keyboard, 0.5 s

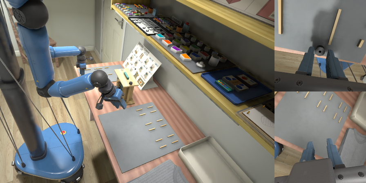R 22 645 636, 49 85 19, 84 -41 -37, 31. L -330 912 1228, 0 100 0, 46 0 -89, 30. Base. Camera 954, 11 64 76, 99 -17 0

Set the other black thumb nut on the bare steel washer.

L> d3 f3 w1 e8
